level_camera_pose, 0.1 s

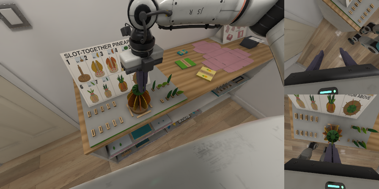R 0 318 282, 0 100 0, 88 0 48, 2. L -553 200 99, 0 100 0, 96 0 -29, 70. Base. Head -18 52. Camera 532, 0 79 62, 100 0 0
R500580320500600500588500548002 L362550275500600500596500471070 B500500500 E500500

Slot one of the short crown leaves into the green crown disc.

R500581320500600500588500548000
